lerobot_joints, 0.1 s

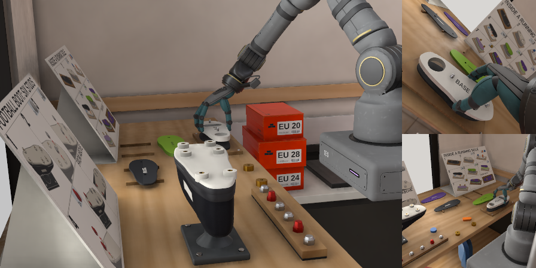R joints 61 32 4 105 58 39 -102, 393 -312 47, 4 8 -100, 100 1 4, 63, tips 13 1 105, 17 75 106, 3 78 105. Torso joints 505. Base. Camera 667 1180 396, -15 -96 -23, -99 16 -3
{"j1.pos": 60.6, "j2.pos": 31.9, "j3.pos": 4.1, "j4.pos": 104.7, "j5.pos": 57.9, "j6.pos": 39.4, "j7.pos": -101.7, "grip.pos": 79, "thumb_x.pos": 12.8, "thumb_y.pos": 0.8, "thumb_z.pos": 104.9, "index_x.pos": 17.4, "index_y.pos": 75.4, "index_z.pos": 105.6, "middle_x.pos": 3.3, "middle_y.pos": 78.4, "middle_z.pos": 105.5, "t1.pos": 505.4, "forward.pos": 0.0, "left.pos": 0.0, "turn_left.pos": 0.0}

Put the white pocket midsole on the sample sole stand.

{"j1.pos": 60.8, "j2.pos": 32.8, "j3.pos": 4.4, "j4.pos": 104.6, "j5.pos": 58.6, "j6.pos": 38.8, "j7.pos": -102.7, "grip.pos": 60, "thumb_x.pos": 13.9, "thumb_y.pos": 22.8, "thumb_z.pos": 104.5, "index_x.pos": 16.9, "index_y.pos": 60.3, "index_z.pos": 105.4, "middle_x.pos": 3.5, "middle_y.pos": 71.3, "middle_z.pos": 105.2, "t1.pos": 505.4, "forward.pos": 0.1, "left.pos": -0.1, "turn_left.pos": 0.0}
